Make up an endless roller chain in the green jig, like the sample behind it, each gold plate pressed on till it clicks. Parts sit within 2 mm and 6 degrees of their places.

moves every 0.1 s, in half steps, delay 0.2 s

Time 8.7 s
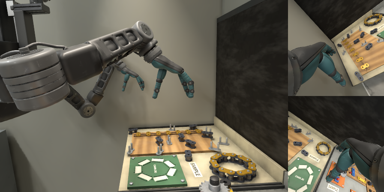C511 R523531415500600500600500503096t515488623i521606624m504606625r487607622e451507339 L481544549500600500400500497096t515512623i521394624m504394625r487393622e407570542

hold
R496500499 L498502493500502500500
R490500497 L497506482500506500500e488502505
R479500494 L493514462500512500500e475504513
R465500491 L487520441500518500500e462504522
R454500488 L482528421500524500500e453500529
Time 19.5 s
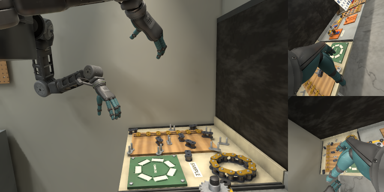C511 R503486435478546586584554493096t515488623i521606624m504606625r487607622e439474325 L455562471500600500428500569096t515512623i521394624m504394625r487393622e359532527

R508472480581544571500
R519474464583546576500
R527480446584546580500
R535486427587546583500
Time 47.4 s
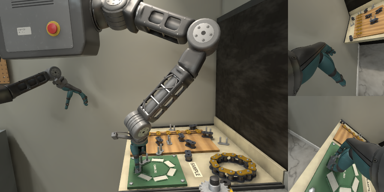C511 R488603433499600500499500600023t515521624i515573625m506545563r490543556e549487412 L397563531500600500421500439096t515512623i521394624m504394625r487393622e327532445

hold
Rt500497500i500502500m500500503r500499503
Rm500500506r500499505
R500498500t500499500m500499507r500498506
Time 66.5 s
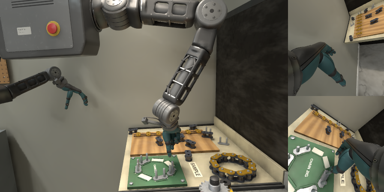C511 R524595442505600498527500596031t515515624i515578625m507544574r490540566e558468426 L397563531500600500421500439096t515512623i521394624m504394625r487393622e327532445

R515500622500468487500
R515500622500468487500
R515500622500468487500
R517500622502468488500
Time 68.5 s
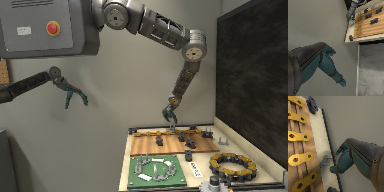C511 R538599547533591526437501578031t515515624i515578625m507544574r490540566e552490455 L397563531500600500421500439096t515512623i521394624m504394625r487393622e327532445

hold
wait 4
R502510501
R502520501502500501500
R498528499
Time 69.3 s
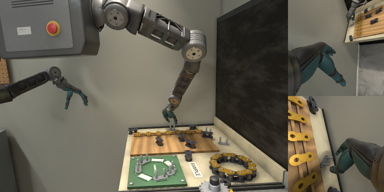C511 R538599547533591526437501578031t515515624i515578625m507544574r490540566e552490455 L397563531500600500421500439096t515512623i521394624m504394625r487393622e327532445

R499530497t500501500i500499500
R500522500t500506500i500494500m500500499
R502514501t500505500i500495500m499500500
R500508500t500505500i500495500
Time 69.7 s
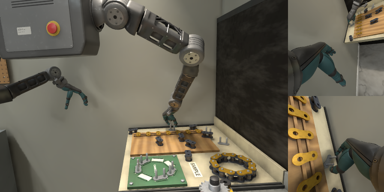C511 R538604547533591527437500578031t515515624i515578625m507544574r490540566e550495455 L397563531500600500421500439096t515512623i521394624m504394625r487393622e327532445

Rt500504500i500495500
Rt500501500i500498500
Rt501505499i501494499m500500499r500500499
Rt501509498i501490498m501500497r500500497
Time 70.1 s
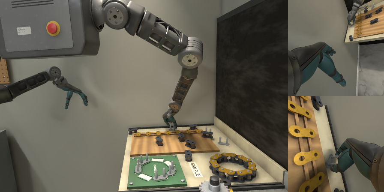C511 R538606547533590527437500578024t515520624i515573626m506544574r490540566e549497455 L397563531500600500421500439096t515512623i521394624m504394625r487393622e327532445

R500498500t501511498i501489498
R500488500t501512498i501488498m500500497r500500497
R499472502m500500497r500500497
R501450503m500500497
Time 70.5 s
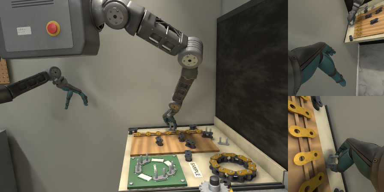C511 R538606547533590527437500578022t515521624i515572625m507544572r490541563e549496455 L397563531500600500421500439096t515512623i521394624m504394625r487393622e327532445

R501434498499502502500m500500497r500500497
R496436486499508502500
R490452472500518500500m500500497r500501497e518472464
R480476450501532498500e509492450
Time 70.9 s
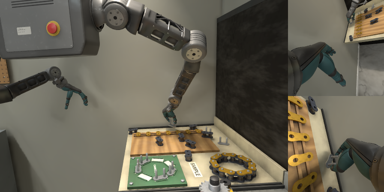C511 R538596547533591527438499578022t515521624i515572626m506544568r490541560e553489454 L397563531500600500421500439096t515512623i521394624m504394625r487393622e327532445

R474490435501546498500m500500497r500501498e503502451
R468496419501556498500
R466496412503562497500
R466498408501564496500m500501499r500501499
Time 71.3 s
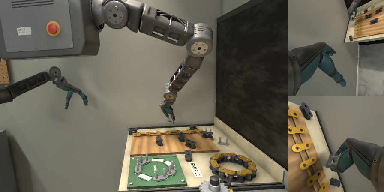C511 R535590537538591518457500590022t515521624i515572626m506544565r490542557e555485444 L397563531500600500421500439096t515512623i521394624m504394625r487393622e327532445

R466500408501564496500
R468500408499564496500
R468502406499566496500
R468502406499566497500
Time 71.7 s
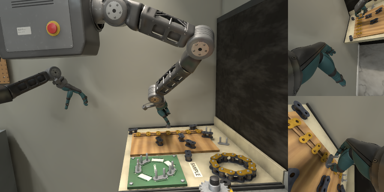C511 R528589517544590500502499600022t515521624i515572626m506545563r490543556e554489438 L397563531500600500421500439096t515512623i521394624m504394625r487393622e327532445

R466502406497566497500e480540492
R469500405497564497500
R470502407497564497500
R469502405496566499500
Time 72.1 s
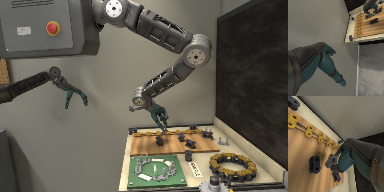C511 R521589496540589478549499587023t515521624i515572626m506545563r490543556e550497435 L397563531500600500421500439096t515512623i521394624m504394625r487393622e327532445

R471502405496566499500
R471500405495564496500
R471500405497564497500e484516476
R471500405496564499500
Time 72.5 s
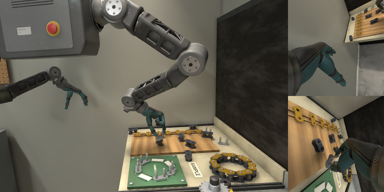C511 R514589475525589461584500554023t515521624i515572626m506545563r490543556e545504430 L397563531500600500421500439096t515512623i521394624m504394625r487393622e327532445

R473500404496564501500
R472502401496566501500
R472500401498564499500
R473500404498564499500
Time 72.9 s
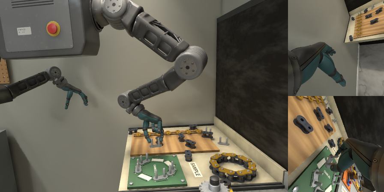C511 R507589453504587451600500509023t515521624i515572626m506545563r490543556e542505423 L397563531500600500421500439096t515512623i521394624m504394625r487393622e327532445

R475500404497562501500
R476500415497556501500
R479502431498546499500
R487512454498532499500
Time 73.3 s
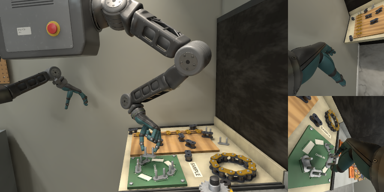C511 R500590432480586454593501462023t515521624i515572626m506545563r490543556e541500411 L397563531500600500421500439096t515512623i521394624m504394625r487393622e327532445

R494526473499518502500
R497540489
R497548495500502500500
R498540499
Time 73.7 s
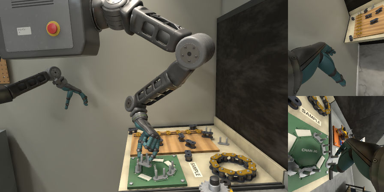C511 R497592421469586459580500440023t515521624i515572626m506545563r490543556e541496405 L397563531500600500421500439096t515512623i521394624m504394625r487393622e327532445

R500526500
R502512501
hold
hold
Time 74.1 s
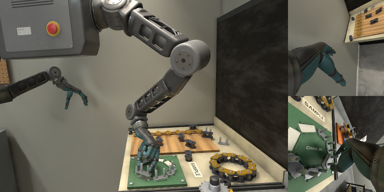C511 R496601421468586459579500439023t515521624i515572626m506545563r490543556e537501404 L397563531500600500421500439096t515512623i521394624m504394625r487393622e327532445

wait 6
R500504500500502500500
R500508500501504503500
R499510502
R500508500500500500500
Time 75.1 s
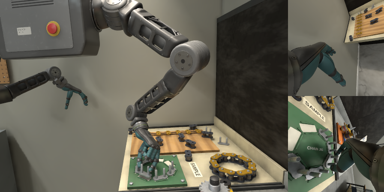C511 R497601421468586460579500439023t515521624i515572626m506545563r490543556e537502404 L397563531500600500421500439096t515512623i521394624m504394625r487393622e327532445

R499504502503500499500
R500502500506500495500
R499502497511500493500
R494502494514500490500t500509498i501491498
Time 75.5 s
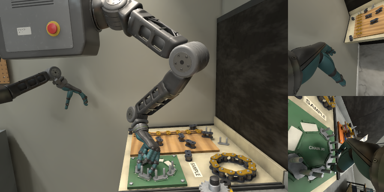C511 R496603421467586461578502438023t515521624i515572626m506545563r490543556e536502404 L397563531500600500421500439096t515512623i521394624m504394625r487393622e327532445

Rt500503500i500497500
R498502499503500497500t500499500i500501500
Rt500497500i500503500
R500500500t500495500i500505500
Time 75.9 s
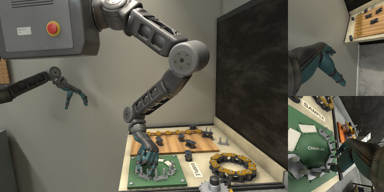C511 R496604420472590467578502438023t515520624i515572626m506545563r490543556e536501402 L397563531500600500421500439096t515512623i521394624m504394625r487393622e327532445

Rt500494500i500507500m500499505r500498504
Ri500505500m500498507r500497506
Rm500498507r500498508
Rt501497500m500500506
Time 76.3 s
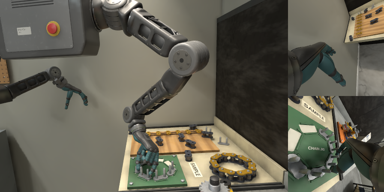C511 R496604421473591468578501438029t515516624i515576626m506544564r490542556e535501402 L397563531500600500421500439096t515512623i521394624m504394625r487393622e327532445

Ri501503499m500501504r500500504
R502500501m500501503
R502490501t501497500
R504478501i501504500
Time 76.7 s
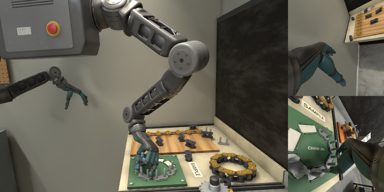C511 R496604420473591468578501438031t515514624i515577625m506543573r490540564e535501402 L397563531500600500421500439096t515512623i521394624m504394625r487393622e327532445

R506464506t501500500r500500501
R512458516503502499500t500502500i500500501
R529468534506504494500i499498501
R547484550511504493500t499502500
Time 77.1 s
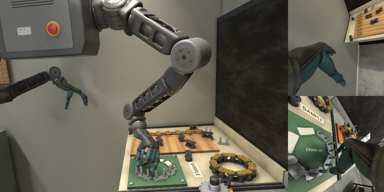C511 R497599421473591468578501438035t515512624i516581625m506544574r490540566e538499402 L397563531500600500421500439096t515512623i521394624m504394625r487393622e327532445

R560496569514506490500
R571498581514508488500t500501500e520492529
R576500586515510486500e520494531
R579500589515510486500
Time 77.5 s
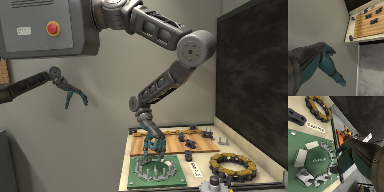C511 R506595432477594475576502435032t515514624i515579626m506544574r490540566e542494405 L397563531500600500421500439096t515512623i521394624m504394625r487393622e327532445

R577500589515508484500
R575498588515508484500
R576500586515508484500
R578500587515508484500
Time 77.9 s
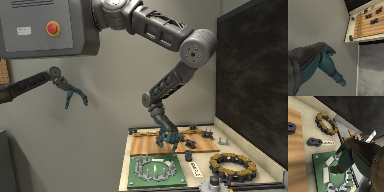C511 R523595451486598487572501430032t515515624i515579626m506544574r490540566e545494411 L397563531500600500421500439096t515512623i521394624m504394625r487393622e327532445

R577500589515508484500
R577500589515508484500e499522537
R575500588515510484500e498524541
R578498587515510484500
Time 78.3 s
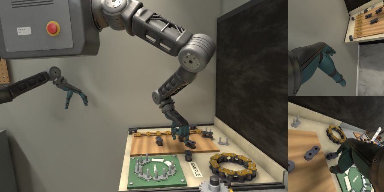C511 R540595471497600499567501426031t515515624i515579626m506544574r490540566e545499417 L397563531500600500421500439096t515512623i521394624m504394625r487393622e327532445

R578500587514508483500
R575502588514508483500
R575500588514508481500
R575500588514508481500
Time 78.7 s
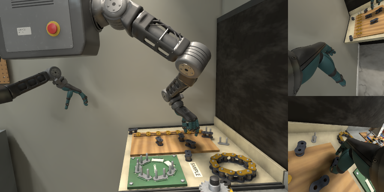C511 R557595490509599509562502422031t515515624i515579626m506544574r490540566e543505427 L397563531500600500421500439096t515512623i521394624m504394625r487393622e327532445

R575500588512508481500e483524574
R575502588512508481500e481518582
R571502581512508483500
R562504571511508485500
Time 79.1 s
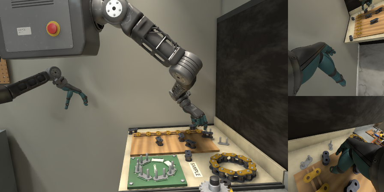C511 R574595510522596517557501418031t515515624i515579626m506544574r490540566e540511441 L397563531500600500421500439096t515512623i521394624m504394625r487393622e327532445

R546512554508506488500
R531520535505504491500
R516522515
R505516506
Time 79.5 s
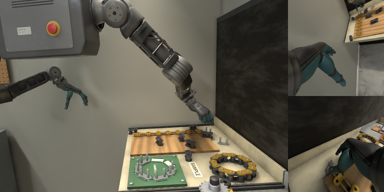C511 R588596526533592522552502415031t515515624i515579626m506544574r490540566e534514458 L397563531500600500421500439096t515512623i521394624m504394625r487393622e327532445

R500508500
hold
hold
hold
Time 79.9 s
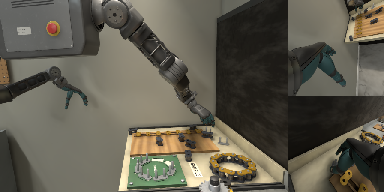C511 R590599528535591523552501414031t515515624i515579626m506544574r490540566e531515463 L397563531500600500421500439096t515512623i521394624m504394625r487393622e327532445

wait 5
R498510499500498500500
R498520499500496500500
R496528499
R498528499i500499500
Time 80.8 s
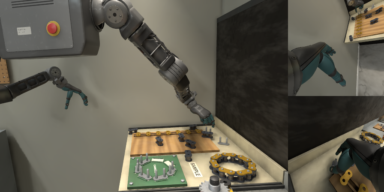C511 R590600528535591523552501415031t515515624i515579626m506544574r490540566e531515463 L397563531500600500421500439096t515512623i521394624m504394625r487393622e327532445

R500524500t500505500i501494499m500500499r500500499
R500516500t500504500i500495500m500500501r500501500
Rt500505500i500495500m500500501
R500502500t500504500i500496500m500500501
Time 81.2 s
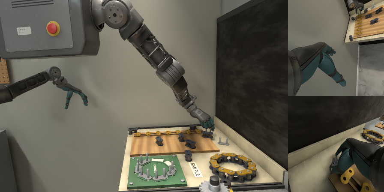C511 R589606528535591524553501415030t515516624i515577625m506544574r490540566e528516466 L397563531500600500421500439096t515512623i521394624m504394625r487393622e327532445

Ri500496500
Rt500501500i500498500
Rt500505499i500494499m500500498r500500499
Rt500509499i501489498m500500497r500500497
Rt500511498i501488497m500500497
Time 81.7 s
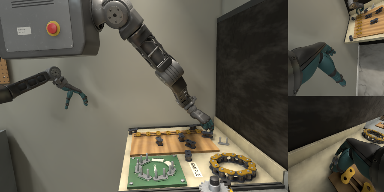C511 R589607527535591524553501415024t515519624i515573626m506543575r490541566e528516467 L397563531500600500421500439096t515512623i521394624m504394625r487393622e327532445

R500498500t500512498i501488498m500500497r500500497
R500488500m500500497r500500497
R500472500t501513498m500500497
R503448499m500500497r500500497
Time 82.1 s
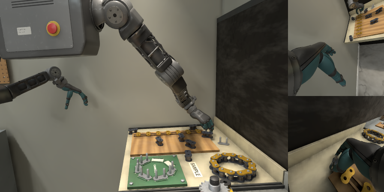C511 R589607527535591524553501415022t515520624i515571625m507544571r490541563e528516467 L397563531500600500421500439096t515512623i521394624m504394625r487393622e327532445

R499432497
R490436486t501512498i502488497m500500497r500501497e539480447
R477452472499500502500
R460474448m500500497r500501497
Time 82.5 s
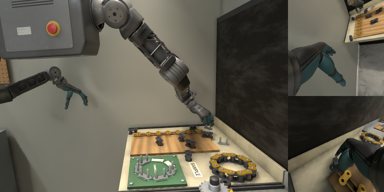C511 R589597527535591524553501415022t515521624i515572626m507544567r490541560e533515460 L397563531500600500421500439096t515512623i521394624m504394625r487393622e327532445

R444492430499502504500
R430502416e504500413
R423500409499502504500m500501498r500501499e478520403
R421502404497504503500e453534395
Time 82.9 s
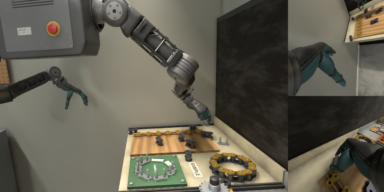C511 R581590517534591523553502415022t515521624i515571625m507544564r490542556e539512445 L397563531500600500421500439096t515512623i521394624m504394625r487393622e327532445

R421502402497504503500e432540395
R423500405e415540396
R423502403499504504500e399536400
R423502403e383528405
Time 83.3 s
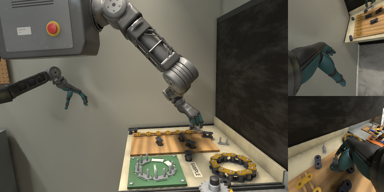C511 R564590496532592521551502414022t515521624i515571625m507545562r490543556e531517423 L397563531500600500421500439096t515512623i521394624m504394625r487393622e327532445

R423500403497504501500e370518412
R423502403497504501500e362506420
R423502405497502503500e386484423
R423500403497502503500e434456421
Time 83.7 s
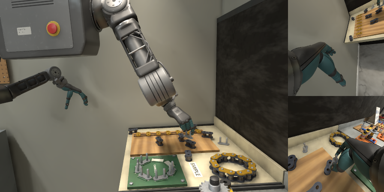C511 R548590475531593519549502413022t515520624i515571625m507545562r490543556e506523402 L397562531500600500421500439096t515512623i521394624m504394625r487393622e327532445

R426500406499504502500e465442424
R432500414499504502500e468442434
R441502427e468450448
R458512447499502502500e477466468
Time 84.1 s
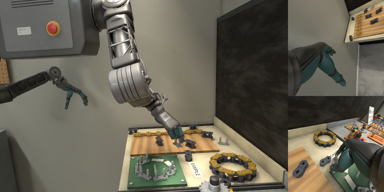C511 R532590454529594517547502412022t515520624i515571625m507545562r490543556e489515385 L397563531500600500421500439096t515512623i521394624m504394625r487393622e327532445

R475522467
R488538486
R497546497
R501540503
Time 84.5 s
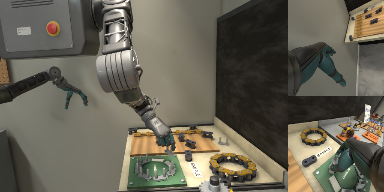C511 R522592442529594517545502411022t515520624i515571625m507545562r490543556e484508377 L397563531500600500421500439096t515512623i521394624m504394625r487393622e327532445

R500526500499500502500
R500512500
hold
hold
